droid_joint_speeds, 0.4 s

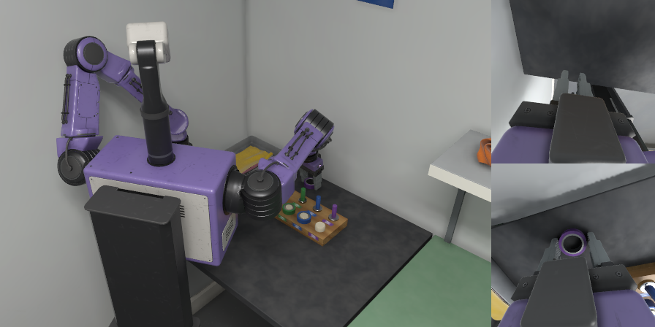R joints 103 18 26 62 116 51 -136, 643 -287 17, 15 -10 -98, -55 -84 0, 55. L joints 153 8 32 129 -25 -43 39, 361 100 168, 0 0 -100, -48 -88 0, 20. Torso joints 769. Base. Camera -874 -492 1159, 79 24 -57, 28 -96 -2

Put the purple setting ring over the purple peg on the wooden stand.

[0.00, 0.00, 0.00, 0.00, 0.00, 0.00, 0.00, 0.55, 0.00, 0.00, 0.00, 0.00, 0.00, 0.00, 0.00, 0.79, 0.000, 0.000, 0.000, 0.000]
